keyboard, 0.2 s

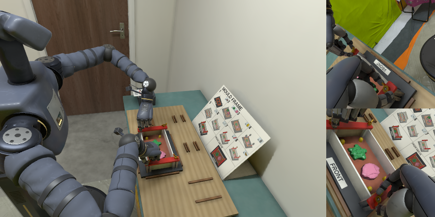R -14 741 570, 0 100 0, 73 -1 69, 6, tips 5 32 123, 17 62 125, 6 44 73, -10 41 64, -21 40 58. L -60 739 778, 0 100 -1, 13 1 99, 8, tips 24 -31 124, 15 -64 126, 6 -43 72, -10 -40 65, -21 -39 58. Base. Camera 847, 4 62 79, 100 -7 0

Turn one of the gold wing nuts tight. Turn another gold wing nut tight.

R> d1 q3 x3 L> a1 q3 x2
